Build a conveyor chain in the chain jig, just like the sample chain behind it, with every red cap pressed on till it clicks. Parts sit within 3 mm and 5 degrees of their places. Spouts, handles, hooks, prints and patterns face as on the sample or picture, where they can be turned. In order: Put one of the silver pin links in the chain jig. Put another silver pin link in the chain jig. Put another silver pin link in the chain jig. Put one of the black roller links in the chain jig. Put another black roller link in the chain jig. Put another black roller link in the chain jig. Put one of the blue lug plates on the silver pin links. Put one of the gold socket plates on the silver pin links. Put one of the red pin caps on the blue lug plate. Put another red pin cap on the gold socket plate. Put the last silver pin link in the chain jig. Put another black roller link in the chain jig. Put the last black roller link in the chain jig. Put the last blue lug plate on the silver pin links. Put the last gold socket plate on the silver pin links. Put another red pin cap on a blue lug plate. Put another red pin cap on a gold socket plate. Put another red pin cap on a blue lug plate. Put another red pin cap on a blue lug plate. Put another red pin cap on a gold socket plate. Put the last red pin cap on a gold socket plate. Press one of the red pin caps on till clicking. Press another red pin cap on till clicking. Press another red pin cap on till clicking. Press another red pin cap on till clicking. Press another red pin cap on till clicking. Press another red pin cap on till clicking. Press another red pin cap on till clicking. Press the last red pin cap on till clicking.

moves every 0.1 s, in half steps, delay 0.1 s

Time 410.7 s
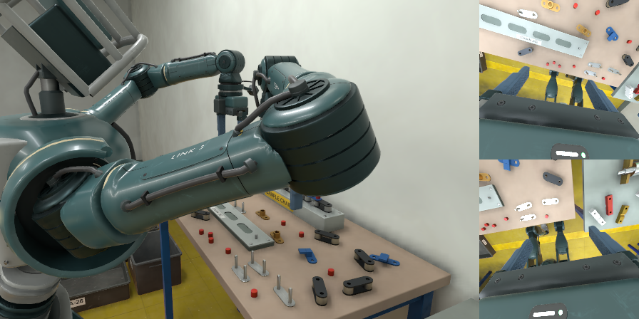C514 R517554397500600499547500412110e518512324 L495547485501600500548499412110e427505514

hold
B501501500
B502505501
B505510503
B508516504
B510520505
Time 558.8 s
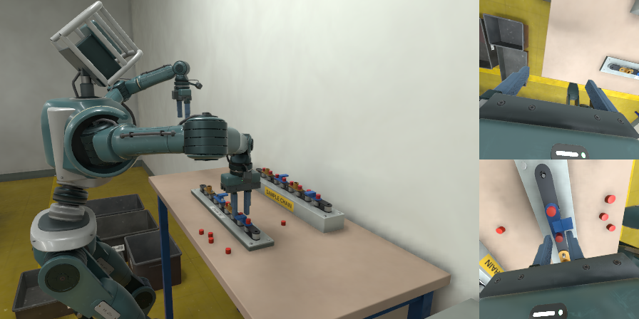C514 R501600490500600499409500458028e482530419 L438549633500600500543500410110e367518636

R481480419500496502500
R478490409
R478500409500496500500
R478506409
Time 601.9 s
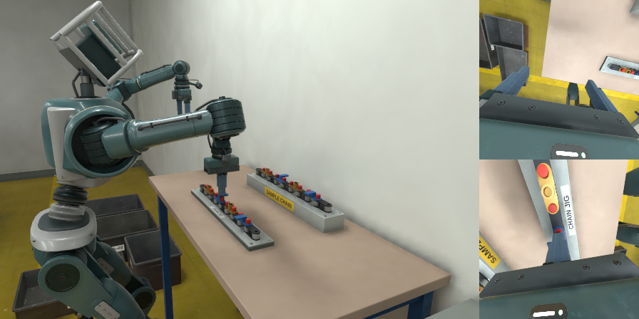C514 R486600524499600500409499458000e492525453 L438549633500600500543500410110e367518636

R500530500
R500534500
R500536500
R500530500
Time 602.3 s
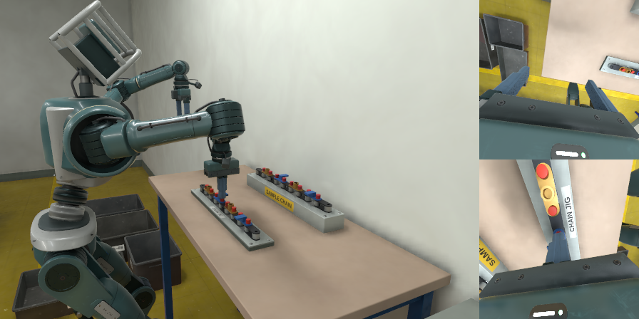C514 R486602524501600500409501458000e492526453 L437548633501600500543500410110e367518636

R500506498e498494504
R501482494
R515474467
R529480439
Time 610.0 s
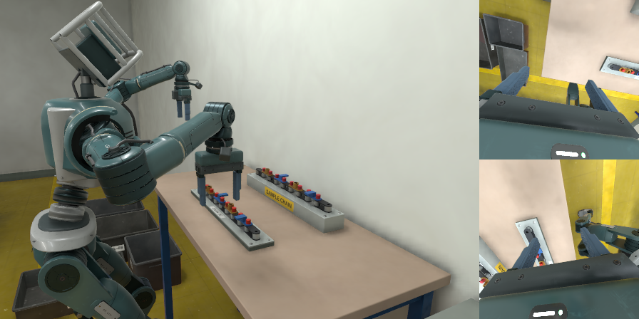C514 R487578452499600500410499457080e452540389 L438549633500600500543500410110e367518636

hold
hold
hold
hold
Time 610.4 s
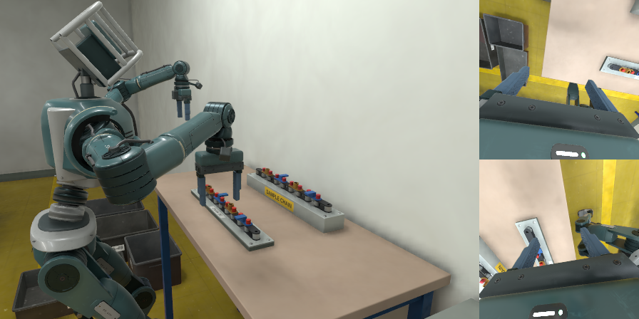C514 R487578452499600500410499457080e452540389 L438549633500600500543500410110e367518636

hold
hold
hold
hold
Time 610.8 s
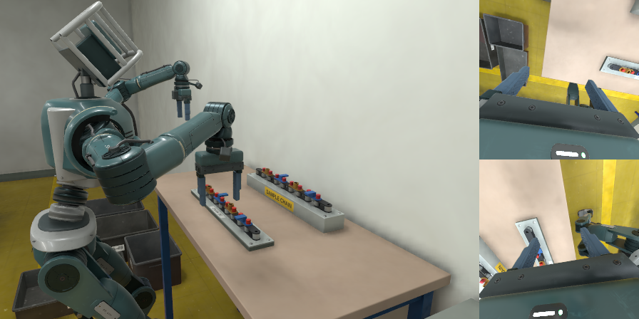C514 R487578452499600500410499457080e452540389 L438549633500600500543500410110e367518636

done
